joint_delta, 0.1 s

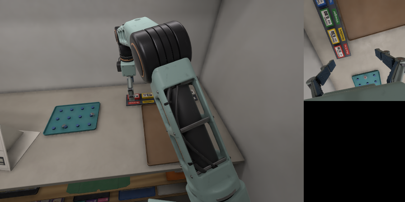R joints -37 43 -12 67 8 70 103, 557 306 150, 0 0 -100, -98 -22 0, 138. Torso joints 349. Base. Camera 1 143 639, 71 7 -70, 10 -99 0

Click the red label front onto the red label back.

done
